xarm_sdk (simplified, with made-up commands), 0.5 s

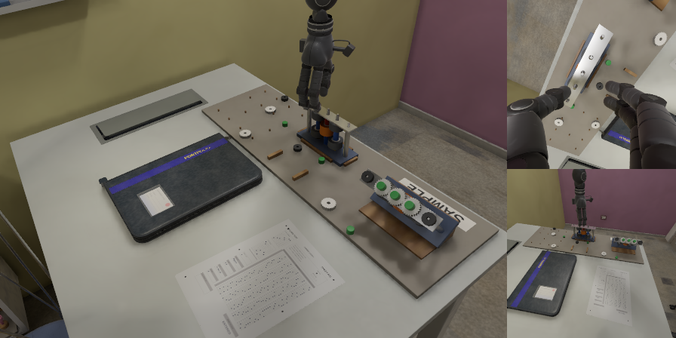R 667 -718 179, -1 0 -100, -97 24 1, 59, tips 0 -48 177, 15 33 178, -15 33 178. Base. Camera -230 -836 705, 72 25 -65, 27 -96 -7
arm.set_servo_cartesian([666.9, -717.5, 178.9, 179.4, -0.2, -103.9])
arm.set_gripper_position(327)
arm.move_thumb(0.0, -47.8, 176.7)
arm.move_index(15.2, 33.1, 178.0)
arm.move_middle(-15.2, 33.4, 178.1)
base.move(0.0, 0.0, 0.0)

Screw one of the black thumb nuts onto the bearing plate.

arm.set_servo_cartesian([660.0, -701.3, 168.5, 179.0, -0.6, -89.0])
arm.set_gripper_position(198)
arm.move_thumb(0.0, -36.0, 176.8)
arm.move_index(15.2, 26.0, 178.0)
arm.move_middle(-15.2, 26.3, 178.1)
